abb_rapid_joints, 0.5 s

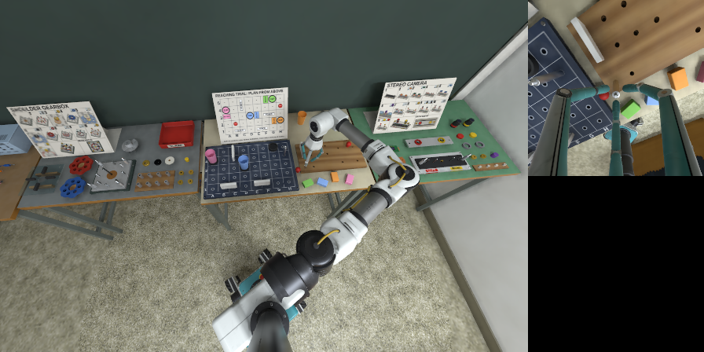R joints 78 94 -80 90 -89 85 -4, 397 -585 94, 0 0 -100, -100 1 0, 30, tips 0 -21 200, 19 11 199, -18 11 200. Torso joints 345. Base. Head -36 62. Camera 62 -50 1031, 38 -27 -89, -59 -81 0
MoveAbsJ [78.0,93.7,-80.3,89.6,-89.3,85.5,-3.7], vmax, fine, tool0;
g_MoveTo 29.6;
Set_thumb [0.0,-21.2,199.5];
Set_index [18.5,10.6,199.1];
Set_middle [-18.2,10.6,199.9];
Set_torso [345.5];
Set_base [0.0,0.0,0.0];
Set_head [-36.1,62.1];

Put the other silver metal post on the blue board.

MoveAbsJ [77.3,93.8,-80.9,89.7,-89.3,84.0,-3.7], vmax, fine, tool0;
g_MoveTo 27.4;
Set_thumb [0.0,-18.8,199.5];
Set_index [16.6,9.6,199.1];
Set_middle [-15.7,9.1,199.9];
Set_base [0.0,0.2,0.0];
Set_head [-36.0,62.1];
